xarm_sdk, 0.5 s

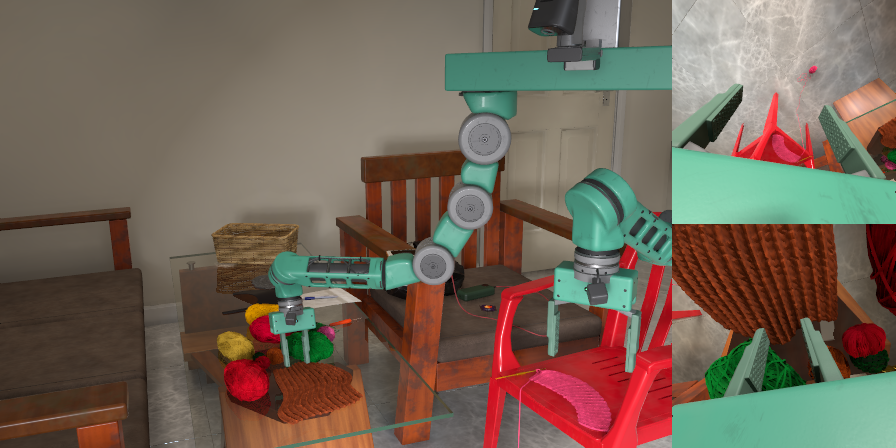R 225 -641 9, 16 20 -97, 79 -62 0, 42. L 459 125 308, 0 0 -100, 0 -100 0, 104. Base. Camera 1464 339 767, -80 -55 -24, -56 83 -3
right.set_servo_cartesian([224.8, -640.5, 9.2, 180.0, -15.0, 51.9])
right.set_gripper_position(343)
left.set_servo_cartesian([459.3, 124.6, 308.5, 180.0, 0.0, 0.0])
left.set_gripper_position(850)
base.move(0.0, 0.0, 0.0)

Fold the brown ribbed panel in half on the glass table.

right.set_servo_cartesian([225.4, -640.4, 7.1, 180.0, -15.0, 51.9])
left.set_servo_cartesian([459.4, 124.5, 308.3, 180.0, 0.0, 0.0])
